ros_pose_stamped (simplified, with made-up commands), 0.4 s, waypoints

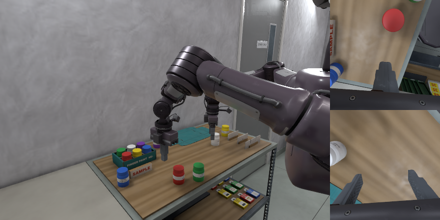R 469 -425 125, 0 1 -100, -36 93 1, 80. L 552 -24 159, 1 0 -100, -97 25 -1, 0. Base. Camera 193 616 553, 47 -85 -26, -88 -48 -2
right_pose: {position: {x: 0.4693, y: -0.4249, z: 0.1251}, orientation: {x: -0.182, y: 0.983, z: 0.003, w: 0.000}}
right_gripper: {position: 0.0798}
left_pose: {position: {x: 0.5524, y: -0.0237, z: 0.1588}, orientation: {x: -0.612, y: 0.791, z: -0.003, w: 0.002}}
left_gripper: {position: 0.0000}
base: {forward: 0.0000, left: 0.0000, turn_left: 0.000}

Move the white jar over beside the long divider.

right_pose: {position: {x: 0.4794, y: -0.5558, z: 0.1168}, orientation: {x: -0.182, y: 0.983, z: -0.001, w: -0.001}}
left_pose: {position: {x: 0.5528, y: -0.0248, z: 0.1587}, orientation: {x: -0.612, y: 0.791, z: -0.003, w: 0.002}}
